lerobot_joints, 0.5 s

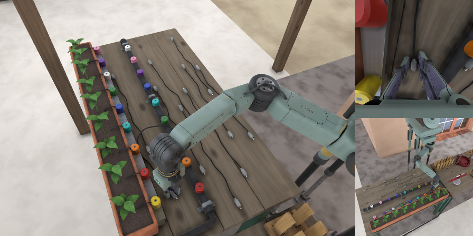R joints 65 99 -92 82 -78 89 91, 761 -223 20, -1 5 -100, -96 -28 0, 21. Torso joints 611. Base. Camera 886 105 841, -26 -57 -78, -91 41 0
{"j1.pos": 64.8, "j2.pos": 98.8, "j3.pos": -91.8, "j4.pos": 82.2, "j5.pos": -78.3, "j6.pos": 89.4, "j7.pos": 90.9, "grip.pos": 18, "t1.pos": 610.7, "forward.pos": 0.0, "left.pos": 0.0, "turn_left.pos": 0.0}

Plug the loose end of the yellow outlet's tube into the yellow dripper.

{"j1.pos": 64.8, "j2.pos": 98.7, "j3.pos": -91.9, "j4.pos": 82.3, "j5.pos": -78.5, "j6.pos": 89.2, "j7.pos": 91.0, "grip.pos": 0, "t1.pos": 610.6, "forward.pos": 0.0, "left.pos": -0.2, "turn_left.pos": 0.0}
